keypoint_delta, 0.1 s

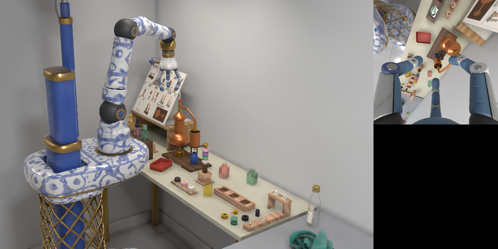R -78 597 2323, 2 100 4, 81 -4 58, 60, tips 0 -38 147, 33 19 147, -33 19 147. Base. Camera 996, 0 32 95, 100 -1 0

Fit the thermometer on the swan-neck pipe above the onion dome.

R484499477496499496503500502t500501500i499499500m501500500 B500500500
